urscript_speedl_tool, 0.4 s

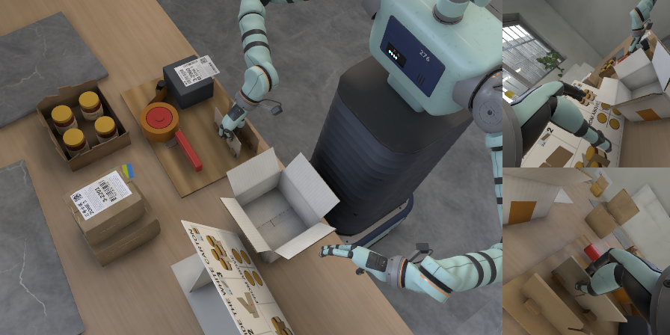R 45 1216 756, 1 100 0, -79 0 -61, 0, tips 13 31 105, 18 44 106, 4 44 105. L 286 1046 344, -40 91 15, 85 42 -32, 81, tips 13 10 103, 18 -89 104, 3 -89 105. Base. Camera 1282, 7 88 48, 100 -8 0

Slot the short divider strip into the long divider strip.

speedl(in_tool([0.001, 0.001, -0.016, 0.00, 0.00, 0.00]), a=5) # right
rq_move(255) # right
set_thumb([0.005, 0.046, -0.022]) # right
set_index([-0.003, -0.030, -0.017]) # right
set_middle([0.000, -0.007, -0.007]) # right
speedl(in_tool([0.000, 0.000, 0.000, 0.00, 0.00, 0.00]), a=5) # left
rq_move(0) # left
set_thumb([0.000, 0.000, 0.000]) # left
set_index([0.000, 0.000, 0.000]) # left
set_middle([0.000, 0.000, 0.000]) # left
set_base([0.000, 0.000, 0.000])
